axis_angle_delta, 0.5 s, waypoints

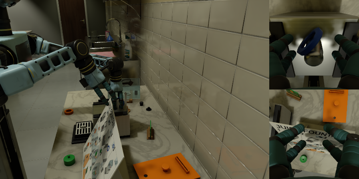R 472 -271 1089, 46 8 -88, 18 -98 0, 34, tips 19 -25 131, 19 25 131, -19 25 131, -19 -25 131. L 533 -5 930, 1 0 -100, -1 -100 0, 75, tips 19 45 131, 19 -46 131, -19 -46 131, -19 46 131. Base. Camera 430 -1022 1423, 18 91 -38, 98 -20 -1

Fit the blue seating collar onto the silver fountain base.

right position: 0.0 0.0 0.0; rotation: -1.00 -0.07 -0.04 0.1; gripper: 3.4; index: 0.0 0.0 0.0; middle: 0.0 0.0 0.0; ring: 0.0 0.0 0.0
left position: 0.5 0.4 4.9; rotation: -0.06 0.24 0.97 8.5; gripper: 7.6; thumb: 0.0 0.0 0.0; index: 0.0 0.0 0.0; middle: 0.0 0.0 0.0; ring: 0.0 0.1 0.0
base: 0.0 0.0 0.0
